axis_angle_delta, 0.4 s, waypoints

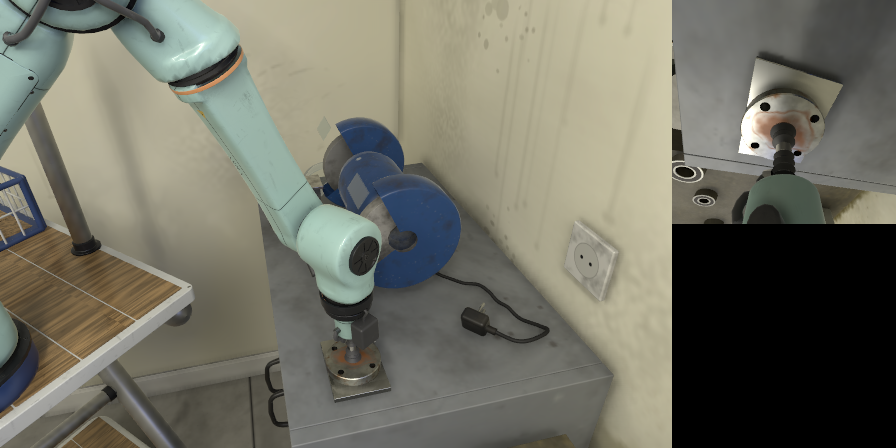R 640 271 23, 1 5 -100, 25 97 5, 0. Camera 911 -131 542, -49 70 -52, 83 55 -6

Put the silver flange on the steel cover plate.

position: -0.1 0.0 -0.2; rotation: -0.60 0.79 -0.13 0.1; gripper: 4.0
